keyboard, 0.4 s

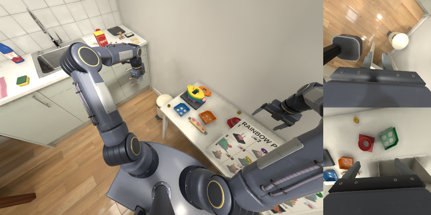R 556 529 249, 0 100 0, 62 0 -78, 103. L -156 561 580, 0 100 -1, 31 1 95, 29. Base. Camera 750, 0 85 53, 100 0 0

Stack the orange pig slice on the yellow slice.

R> a1 r1 L> a1 B 2 -3 -0.9
